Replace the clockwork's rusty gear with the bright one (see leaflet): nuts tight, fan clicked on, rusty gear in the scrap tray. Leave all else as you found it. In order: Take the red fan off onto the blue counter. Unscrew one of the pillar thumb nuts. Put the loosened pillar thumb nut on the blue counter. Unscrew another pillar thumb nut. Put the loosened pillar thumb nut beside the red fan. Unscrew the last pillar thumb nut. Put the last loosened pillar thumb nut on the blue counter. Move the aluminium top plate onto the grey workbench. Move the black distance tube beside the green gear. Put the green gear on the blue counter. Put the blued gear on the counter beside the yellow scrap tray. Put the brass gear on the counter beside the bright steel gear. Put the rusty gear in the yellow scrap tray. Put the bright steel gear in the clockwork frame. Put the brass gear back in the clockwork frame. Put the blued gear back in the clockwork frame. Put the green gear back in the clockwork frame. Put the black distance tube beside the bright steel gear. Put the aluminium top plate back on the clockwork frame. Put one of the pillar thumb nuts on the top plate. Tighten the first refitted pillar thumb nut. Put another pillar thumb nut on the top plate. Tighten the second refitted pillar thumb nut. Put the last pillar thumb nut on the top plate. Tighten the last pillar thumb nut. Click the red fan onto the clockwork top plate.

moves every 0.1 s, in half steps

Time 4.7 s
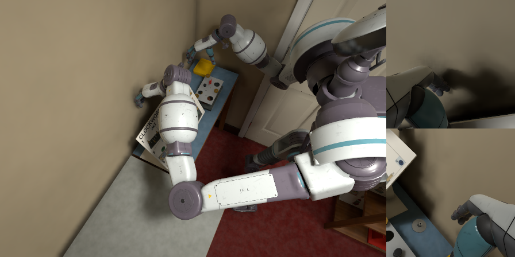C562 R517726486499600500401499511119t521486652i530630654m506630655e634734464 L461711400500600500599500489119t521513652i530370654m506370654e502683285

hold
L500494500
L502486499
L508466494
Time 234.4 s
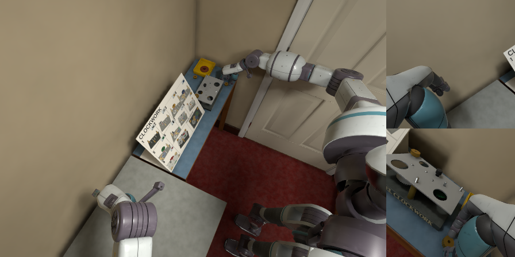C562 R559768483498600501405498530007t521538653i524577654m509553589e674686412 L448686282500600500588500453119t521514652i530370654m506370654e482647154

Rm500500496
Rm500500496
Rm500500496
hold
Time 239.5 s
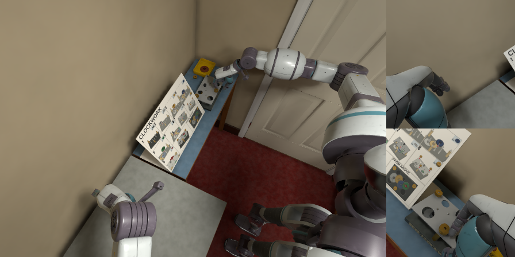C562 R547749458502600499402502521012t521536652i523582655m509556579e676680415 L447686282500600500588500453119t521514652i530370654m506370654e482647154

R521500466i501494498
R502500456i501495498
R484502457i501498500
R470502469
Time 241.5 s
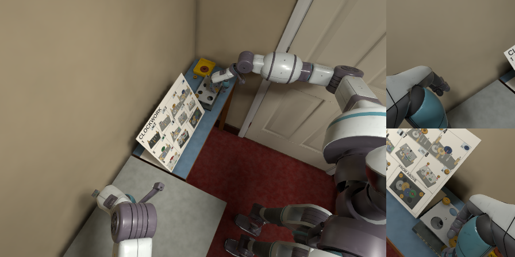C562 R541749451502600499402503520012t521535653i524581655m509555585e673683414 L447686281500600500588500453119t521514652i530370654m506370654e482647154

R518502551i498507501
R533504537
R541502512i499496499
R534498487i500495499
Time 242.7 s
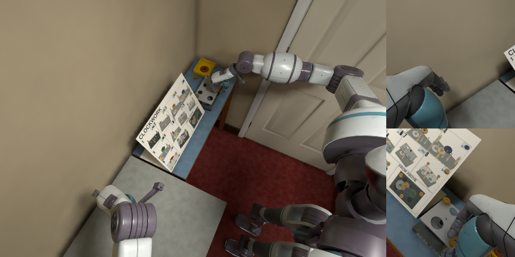C562 R541749452503600499402503520012t521535653i524582655m509555585e673683414 L447686281500600500588500453119t521514652i530370654m506370654e482647154

R518500551i499505500
R533502537i499498499
R541502512i500495499
R534500487i501494499
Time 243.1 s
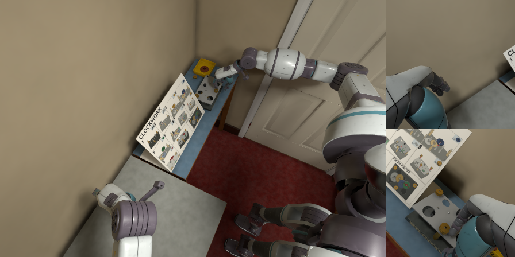C562 R548749458502600499402503521014t521535653i523584655m509555585e676679415 L448686282500600500588500453119t521514652i530370654m506370654e482647154

R519500467i501494499
R501500459m500500501
R482502458
R468502470
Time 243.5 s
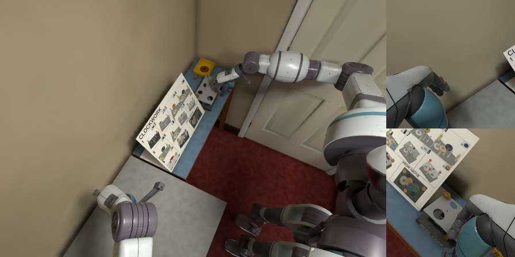C562 R547749449503600499402503521010t521535653i524576653m509555585e680678414 L448686281500600500588500453119t521514652i530370654m506370654e482647154

R461502491i500503501
R466500513i499504501
R479500534i499507502
R498500547i498508502
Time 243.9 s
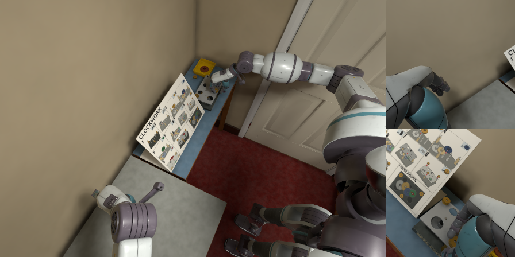C562 R541749450502600499402503520010t521535653i525577654m509555585e673683414 L448686281500600500588500453119t521514652i530370654m506370654e482647154

R518500551i498506501
R533504537
R541504512i500495499
R535500488i500494499
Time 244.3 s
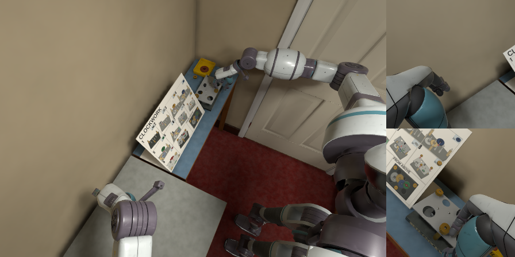C562 R548749458502600499402503521014t521535653i522585655m509555585e676679415 L448686282500600500588500453119t521514652i530370654m506370654e482647154

R522498468i500495499
R502500456i500495500
R481502456i500498500
R466502470
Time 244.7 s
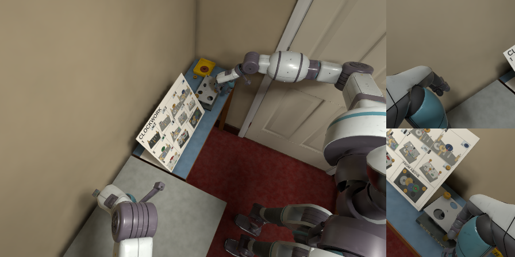C562 R547749449503600499402503521010t521535653i524576654m509555585e680677414 L448686281500600500588500453119t521514652i530370654m506370654e482647154

R461502491i499503500
R469500514i499504501
R484498534i499506501m500500501
R491498539502500504500i499508502
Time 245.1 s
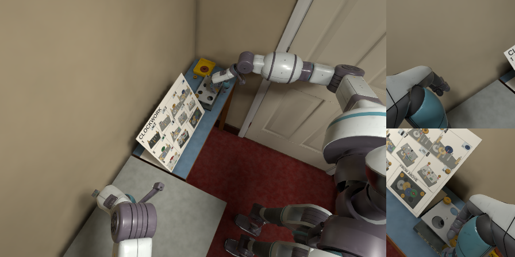C562 R541749451502600499402502520010t521535653i525578654m509555586e674682415 L447686281500600500588500453119t521514652i530370654m506370654e482647154

R489500535504502507500i498509502
R489508522502502508500i498503500
R493506508
R496498502502500504500t500499500i500498500m500500502
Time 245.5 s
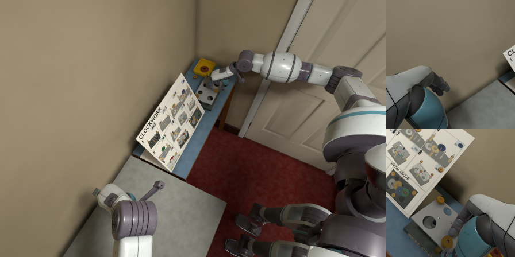C562 R540750455498600500402498520013t521535653i523584655m509555586e673684414 L448686282500600500588500453119t521514652i530370654m506370654e482647154

R498496496i500498500m500499504
hold
R500500500m499500503
Rm499501503
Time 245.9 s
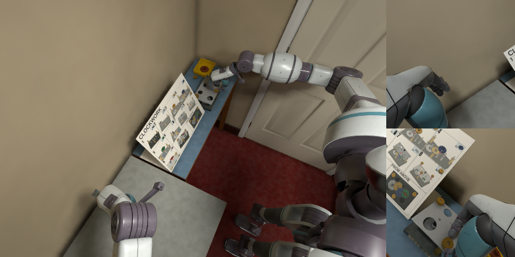C562 R539749454497600501402497520013t521535653i523582655m509554590e673684414 L448686281500600500588500453119t521514652i530370654m506370654e482647154

hold
hold
R520500512499500494500
R540498524499500489500
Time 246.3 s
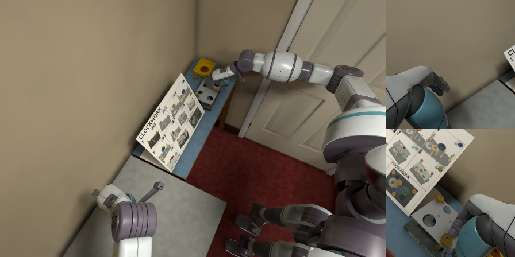C562 R542749456500600500402500520014t521535653i523584655m508555593e673683414 L448686282500600500588500453119t521514652i530370654m506370654e482647154

R545498517498500492500
R541502496
R527502474i500498499
R511500460i501497499
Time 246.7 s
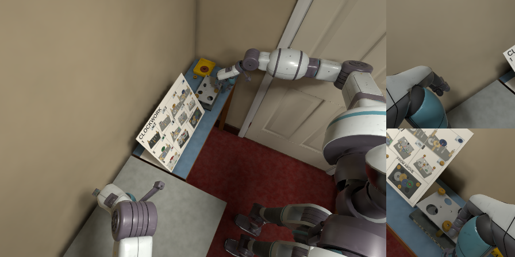C562 R550749455502600500402502521013t521535653i523581654m508555593e679677415 L448686282500600500588500453119t521514652i530370654m506370654e482647154

R487500455
R470500461
R463502481i499504501
R461500503i499506502
